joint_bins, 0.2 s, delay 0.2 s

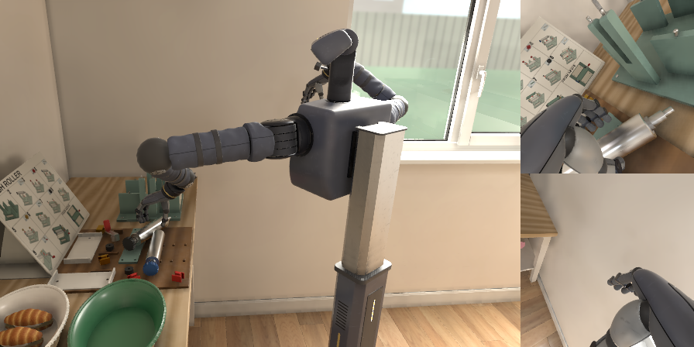R joints 81 73 -43 120 -99 98 -139, 456 -336 418, 0 0 -100, 100 0 0, 96, tips 15 -12 123, 21 106 124, 4 106 125, -13 107 122, -28 104 102. L joints 80 69 -115 112 24 -66 101, 496 405 60, 4 12 -99, -85 -51 -10, 55, tips 15 -12 124, 21 -82 125, 4 -82 126, -13 -82 122, -27 -85 110. Torso joints 814. Base. Camera -731 971 731, 71 -61 -34, -64 -77 4

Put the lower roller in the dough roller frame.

128 128 128 128 128 128 128 255 128 128 128 128 128 128 128 128 128 128 128 128 128 128 128 125 126 128 124 127 130 130 108 128 127 128 128 131 128 128 132 128 128 131 128 128 129 128 128 128 128 128
